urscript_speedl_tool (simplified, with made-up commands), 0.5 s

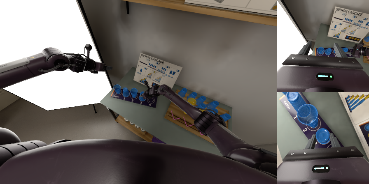R 47 718 463, -37 84 41, 75 1 67, 48. L -223 415 493, 29 66 69, 93 -1 -38, 78. Base. Camera 1562, 0 83 56, 100 0 0

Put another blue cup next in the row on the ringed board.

right: speedl(in_tool([0.001, 0.001, -0.002, 0.00, 0.00, 0.00]), a=5)
right: rq_move(117)
left: speedl(in_tool([0.000, 0.000, 0.000, 0.00, 0.00, 0.00]), a=5)
left: rq_move(74)
set_base([0.000, 0.000, 0.000])
